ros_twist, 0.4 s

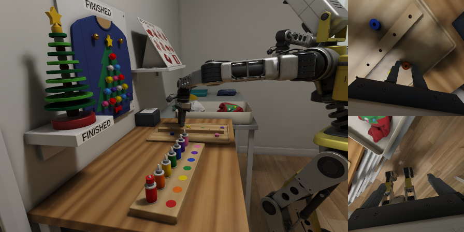R 306 -151 245, 0 0 -100, 0 -100 0, 110. L 539 386 29, 3 12 -99, 96 -29 0, 32. Base. Camera -279 989 356, 80 -54 -27, -58 -82 -5

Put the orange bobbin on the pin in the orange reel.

right_twist: {linear: {x: 0.000, y: 0.000, z: 0.000}, angular: {x: 0.00, y: 0.00, z: 0.00}}
right_gripper: {position: 0.110}
left_twist: {linear: {x: 0.000, y: -0.001, z: -0.016}, angular: {x: 0.00, y: 0.00, z: 0.00}}
left_gripper: {position: 0.032}
cmd_vel: {linear: {x: 0.000, y: 0.000}, angular: {z: 0.000}}
